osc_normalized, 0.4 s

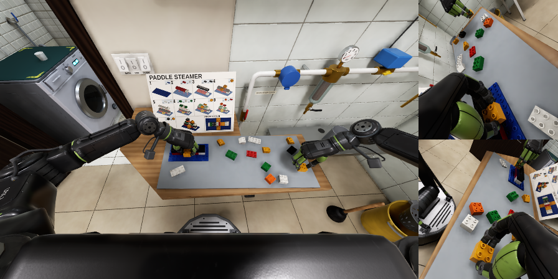R 349 -392 73, -10 1 -99, 10 100 0, 25, tips 15 26 124, 24 66 126, 7 66 125, -10 43 56, -22 42 51. L 412 97 79, 12 1 -99, 0 100 1, 25, tips 14 -27 124, 23 -67 125, 6 -67 126, -10 -43 56, -22 -42 51. Base. Head 0 54. Camera 95 -2 609, 59 0 -81, 0 -100 0

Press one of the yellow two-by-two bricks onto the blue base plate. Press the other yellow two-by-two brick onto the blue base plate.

[0.000, 0.000, 0.000, 0.000, 0.000, 0.000, 0.78, 0.000, 0.000, 0.000, 0.000, 0.000, 0.000, 0.000, 0.000, 0.000, 0.000, 0.000, 0.000, 0.000, 0.000, 0.000, 0.015, 0.001, -0.184, 0.001, 0.001, -0.007, 0.77, 0.000, 0.000, 0.000, 0.000, 0.000, 0.000, 0.000, 0.000, 0.000, 0.000, 0.000, 0.000, 0.000, 0.000, 0.000, 0.000, 0.000, 0.000, 0.000, 0.000]
